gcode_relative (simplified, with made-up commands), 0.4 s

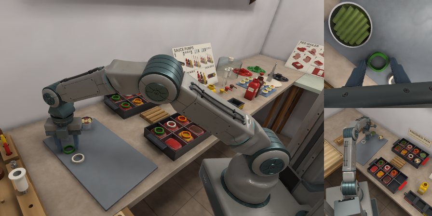R 677 -211 31, 0 0 -100, -100 -5 0, 48. Base. Camera 473 369 578, -19 -83 -53, -98 15 12

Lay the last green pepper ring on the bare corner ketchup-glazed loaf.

G91 G1 X0.1 Y-0.3 Z-4.8
